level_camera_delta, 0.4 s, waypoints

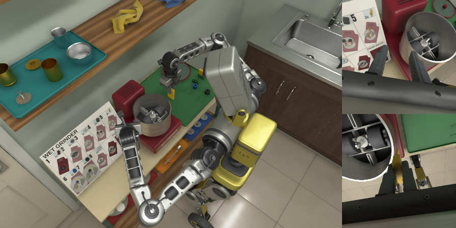R -1 1040 881, 0 100 0, 65 0 76, 13. L -195 1023 666, -13 64 76, 98 0 17, 40. Base. Camera 1348, 0 82 57, 100 0 0

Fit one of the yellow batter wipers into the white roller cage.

R456501415500500500487 L500500500 B500500500
